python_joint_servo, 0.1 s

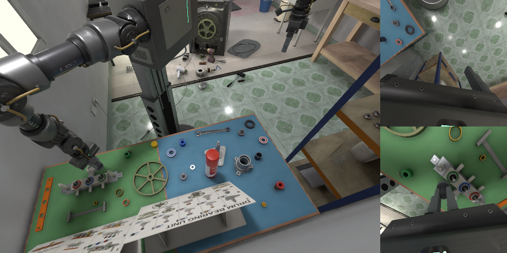R joints -6 102 -102 114 18 -11 -105, 1 -604 121, 0 0 -100, 16 -99 0, 14. L joints 118 31 -121 93 -72 22 149, 564 288 384, 0 0 -100, 0 100 0, 110. Torso joints 940. Base. Camera 589 -645 852, -34 48 -81, 86 50 -6
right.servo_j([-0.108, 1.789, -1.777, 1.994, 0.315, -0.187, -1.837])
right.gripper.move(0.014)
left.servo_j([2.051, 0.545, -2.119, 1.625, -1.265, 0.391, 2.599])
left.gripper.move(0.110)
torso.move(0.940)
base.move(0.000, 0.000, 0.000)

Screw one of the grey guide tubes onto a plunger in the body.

right.servo_j([-0.105, 1.773, -1.740, 1.895, 0.273, -0.112, -1.883])
right.gripper.move(0.000)
left.servo_j([2.052, 0.546, -2.119, 1.627, -1.265, 0.391, 2.599])
